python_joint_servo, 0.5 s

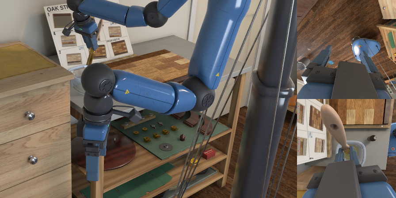R joints 11 30 67 -24 -106 108, 557 -393 994, -22 -35 -91, -84 55 -1, 22. L joints 39 7 108 0 -115 -39, 381 458 1008, 0 0 -100, 0 -100 0, 94. Torso joints 821. Base. Camera 232 1308 1626, 4 -89 -45, -99 -7 7
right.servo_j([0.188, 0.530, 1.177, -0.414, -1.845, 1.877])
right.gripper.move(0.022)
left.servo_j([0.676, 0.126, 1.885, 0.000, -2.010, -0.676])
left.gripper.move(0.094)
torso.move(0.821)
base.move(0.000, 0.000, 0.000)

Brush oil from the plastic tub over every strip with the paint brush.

right.servo_j([0.348, 0.537, 1.063, -0.583, -1.684, 1.689])
right.gripper.move(0.000)
left.servo_j([0.677, 0.128, 1.882, 0.000, -2.009, -0.677])
